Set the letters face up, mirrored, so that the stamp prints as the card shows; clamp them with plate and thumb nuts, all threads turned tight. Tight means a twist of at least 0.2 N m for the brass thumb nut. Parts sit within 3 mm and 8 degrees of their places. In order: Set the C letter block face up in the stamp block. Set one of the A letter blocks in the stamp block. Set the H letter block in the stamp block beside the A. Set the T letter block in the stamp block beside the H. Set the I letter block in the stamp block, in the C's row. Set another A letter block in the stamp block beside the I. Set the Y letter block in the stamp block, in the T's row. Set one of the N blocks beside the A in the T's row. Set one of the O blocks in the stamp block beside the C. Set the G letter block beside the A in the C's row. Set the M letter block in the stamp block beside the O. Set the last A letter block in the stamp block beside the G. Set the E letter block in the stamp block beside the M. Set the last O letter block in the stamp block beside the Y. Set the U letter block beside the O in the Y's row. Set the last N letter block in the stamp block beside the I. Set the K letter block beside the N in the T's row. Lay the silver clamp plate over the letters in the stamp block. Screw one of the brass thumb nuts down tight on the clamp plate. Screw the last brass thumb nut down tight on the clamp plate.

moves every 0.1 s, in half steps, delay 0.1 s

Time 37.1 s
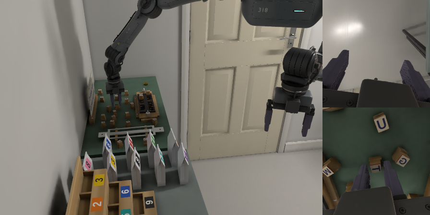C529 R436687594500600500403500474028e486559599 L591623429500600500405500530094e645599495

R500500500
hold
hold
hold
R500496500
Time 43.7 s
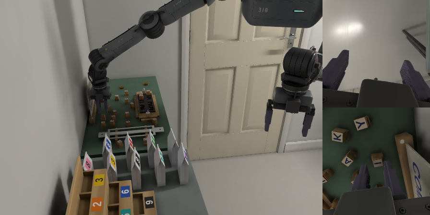C529 R422681566500600500400500499028e489574569 L591623429500600500405500530094e645598495

hold
hold
hold
R502514504
R503524502
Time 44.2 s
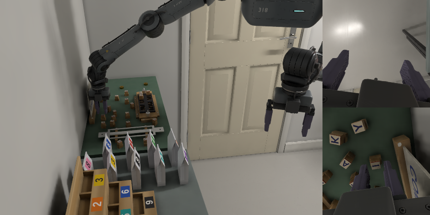C529 R422682566500600500400500500028e489573568 L591623429500600500405500530094e645598495

R503526500
R498518499
R499510502
hold
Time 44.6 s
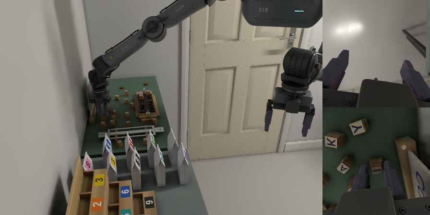C529 R422687566500600500400500499028e492579566 L591623429500600500405500530094e645598495

hold
R498498499500500500481
hold
hold
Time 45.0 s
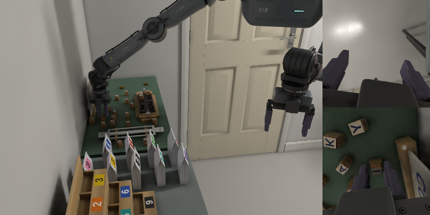C529 R422687566500600500400500500028e492579566 L591623429500600500405500530094e645598495

hold
hold
hold
R500498500
R502484501500502500500e480468518
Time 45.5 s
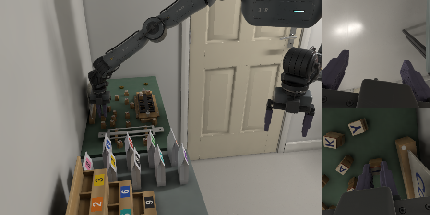C529 R422687566500600500400500500017e492579566 L591623429500600500405500530094e645598495

R502468501e464436540
R500458503
R510462503
R531470508498498499500
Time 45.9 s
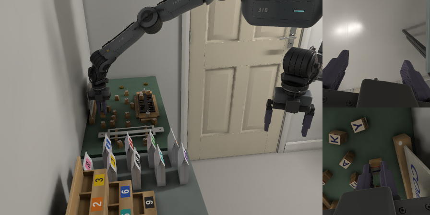C529 R422681566500600500400500501017e486568573 L591623429500600500405500530094e645598495

R550472513500496500500
R568474519500494500500
R588478521498494499500
R599482524500494497500
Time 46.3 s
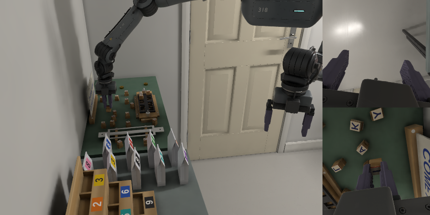C529 R430675568499600501400499498017e482551590 L591623429500600500405500530094e645598495

R599486526500494497500
R599488524500494497500
R599490526500494497500
R598492528498494499500
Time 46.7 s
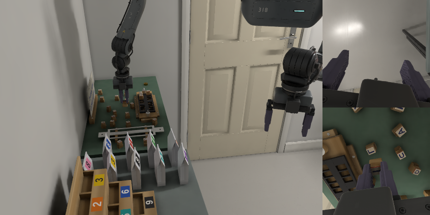C529 R453671574499600500400499493017e483536599 L591623429500600500405500530094e645598495

R596494527498494499500
R589498524500494500500
R578504519501496498500
R558508515501496498500
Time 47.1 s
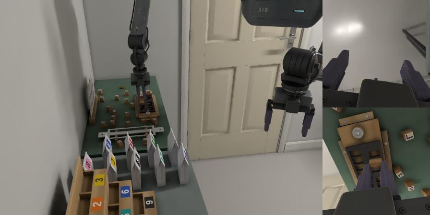C529 R471670580500600500401500489017e484528601 L591623429500600500405500530094e645598495

R537512510
R520510507
hold
hold
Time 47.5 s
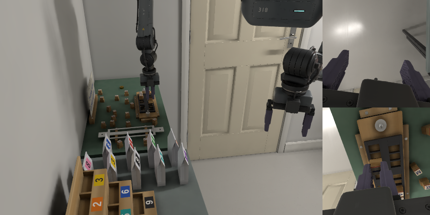C529 R483672583500600500401500487017e484528601 L591623429500600500405500530094e645598495

hold
R500500500
R500508500493500503500
R502530501481500509500
R502540504476500513500
